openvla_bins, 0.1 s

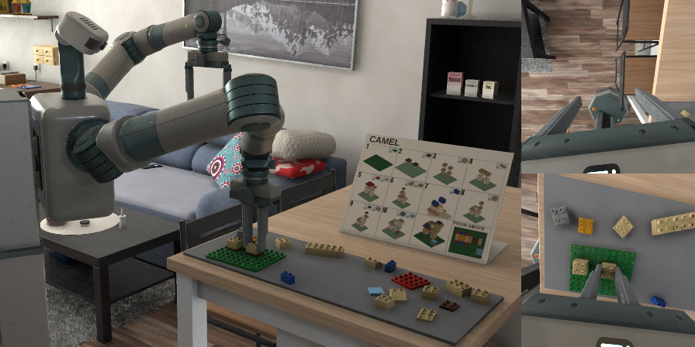R -15 181 1712, -1 97 26, 80 16 -58, 30. L -169 -225 2171, -1 97 25, 86 14 -49, 128. Base. Camera 1546, 1 -97 -26

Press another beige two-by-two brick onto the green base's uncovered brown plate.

128 129 128 128 128 128 3 128 128 128 128 128 128 255 128 128 128
